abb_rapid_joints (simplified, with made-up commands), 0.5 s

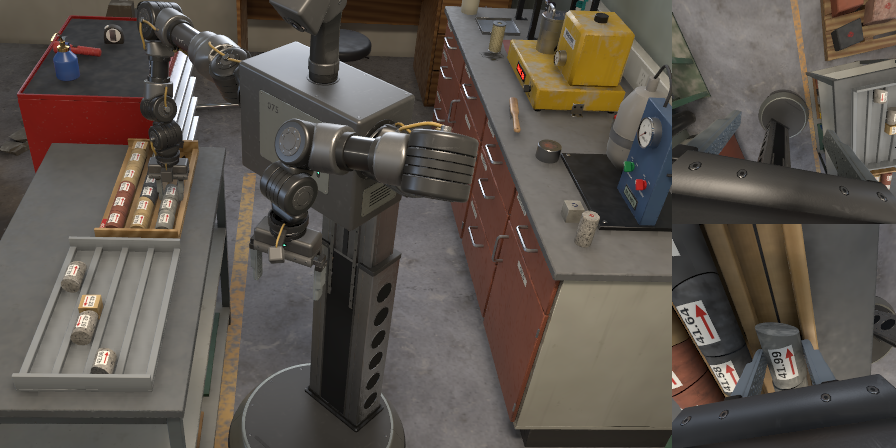R joints 64 101 -141 114 -14 -19 41, 77 -572 858, 1 0 -100, -71 70 -1, 47. L joints 133 39 -111 135 -71 29 -155, 385 247 1242, 0 0 -100, 34 -94 0, 110. Torso joints 876. Base. Camera 1066 949 2128, -60 -52 -61, -69 73 5
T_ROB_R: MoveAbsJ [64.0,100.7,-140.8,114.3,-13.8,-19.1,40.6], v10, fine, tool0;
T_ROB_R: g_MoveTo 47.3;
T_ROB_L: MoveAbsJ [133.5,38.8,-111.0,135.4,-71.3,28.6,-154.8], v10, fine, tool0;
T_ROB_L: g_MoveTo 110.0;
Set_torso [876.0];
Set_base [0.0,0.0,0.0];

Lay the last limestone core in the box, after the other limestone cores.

T_ROB_R: MoveAbsJ [64.0,100.7,-140.8,114.2,-14.0,-19.0,40.7], v10, fine, tool0;
T_ROB_R: g_MoveTo 59.3;
